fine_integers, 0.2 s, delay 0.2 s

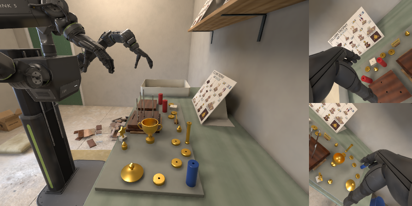R 444 -305 361, 0 0 -100, 100 0 0, 81, tips 13 -10 103, 18 89 104, 3 90 105, -11 90 102, -24 88 86. L 558 110 316, 0 0 -100, -100 0 0, 81, tips 13 10 103, 18 -89 104, 3 -90 105, -11 -90 102, -24 -88 86. Base. Camera 665 -809 440, -4 93 -37, 100 4 0
44414,-30456,36139,-22204,-22208,5,8060,1252,-1034,10329,1776,8898,10428,329,8961,10528,-1056,8989,10218,-2368,8783,8577,55774,11026,31602,22214,-22210,-16,8060,1268,1035,10330,1773,-8904,10425,337,-8954,10525,-1053,-9011,10210,-2366,-8788,8574,0,0,0

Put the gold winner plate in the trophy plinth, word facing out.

44250,-30279,36290,-22204,-22208,5,8060,1252,-1034,10329,1776,8898,10428,329,8961,10528,-1056,8989,10218,-2368,8783,8577,55612,11196,31706,22214,-22210,-16,8060,1268,1035,10330,1773,-8904,10425,337,-8954,10525,-1053,-9011,10210,-2366,-8788,8574,839,-640,-17
